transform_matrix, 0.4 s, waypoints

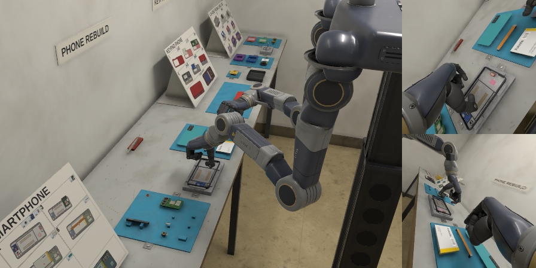R 413 -233 90, 33 61 -72, 34 63 70, 0, tips 21 44 80, 17 48 125, 6 43 74, -10 41 66, -22 39 60. L 442 -16 53, 2 1 -100, -91 40 -2, 24, tips 16 -20 107, 17 -74 108, 7 -44 74, -10 -40 66, -21 -39 60. Base. Camera 120 1131 849, 24 -84 -49, -96 -28 2
right matrix: -0.883 0.338 0.326 0.413 0.470 0.634 0.614 -0.233 0.001 0.695 -0.719 0.090; gripper: 0.000; thumb: 0.021 0.044 0.080; index: 0.017 0.048 0.125; middle: 0.006 0.043 0.074; ring: -0.010 0.041 0.066; little: -0.022 0.039 0.060
left matrix: -0.404 -0.914 0.022 0.442 -0.915 0.404 0.006 -0.016 -0.014 -0.017 -1.000 0.053; gripper: 0.024; thumb: 0.016 -0.020 0.107; index: 0.017 -0.074 0.108; middle: 0.007 -0.044 0.074; ring: -0.010 -0.040 0.066; little: -0.021 -0.039 0.060
base: 0.000 0.000 0.000

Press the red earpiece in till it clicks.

right matrix: -0.885 0.399 0.240 0.422 0.465 0.758 0.456 -0.155 0.000 0.515 -0.857 0.078; thumb: 0.021 0.044 0.081; ring: -0.010 0.040 0.067; little: -0.022 0.039 0.059
left matrix: -0.785 -0.620 0.022 0.459 -0.620 0.785 -0.012 0.066 -0.010 -0.023 -1.000 0.057; thumb: 0.016 -0.020 0.106
